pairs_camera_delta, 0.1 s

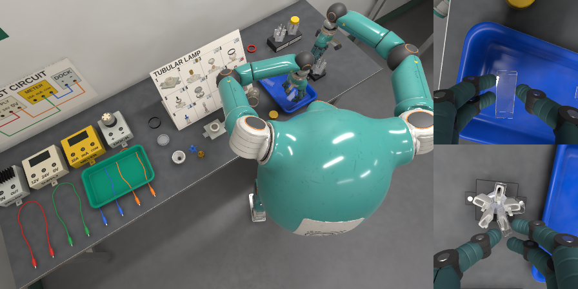R 470 -408 1206, 1 46 89, -76 58 -29, 8, tips 0 -14 145, 12 15 147, -12 8 145. L 349 -228 1183, 7 38 92, -73 -61 30, 22, tips 0 20 146, 12 -19 147, -12 -19 147. Base. Camera 1074, -5 -39 -92

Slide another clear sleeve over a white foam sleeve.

R: position x=-1 y=-10 z=-23 rotation rx=+0.2 ry=-0.5 rz=-0.4 grip=+5 thumb thumb_x=+0 thumb_y=-3 thumb_z=+0 index index_x=+0 index_y=+1 index_z=+0 middle middle_x=+0 middle_y=+6 middle_z=+1 | L: position x=+1 y=-14 z=-17 rotation rx=+1.6 ry=+3.6 rz=+1.9 grip=-3 thumb thumb_x=+0 thumb_y=-2 thumb_z=+0 index index_x=+0 index_y=+1 index_z=+0 middle middle_x=+0 middle_y=+1 middle_z=+0
